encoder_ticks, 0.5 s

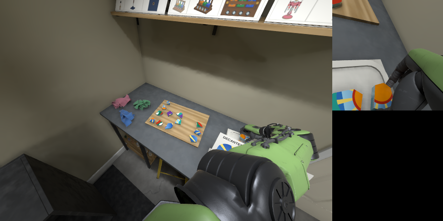R joints -48 65 30 42 84, 89 -761 58, -1 -1 -100, 91 -42 -1, 26, tips 15 18 124, 15 73 125, 6 45 63, -11 43 56. Torso joints 813. Base. Head -40 45. Camera 125 -73 751, 54 -44 -72, -64 -77 -1
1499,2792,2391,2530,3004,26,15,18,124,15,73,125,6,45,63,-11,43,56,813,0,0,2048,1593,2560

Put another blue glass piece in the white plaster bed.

1500,2781,2394,2536,2995,11,15,30,122,16,62,123,6,45,63,-11,43,56,812,0,0,2048,1595,2560
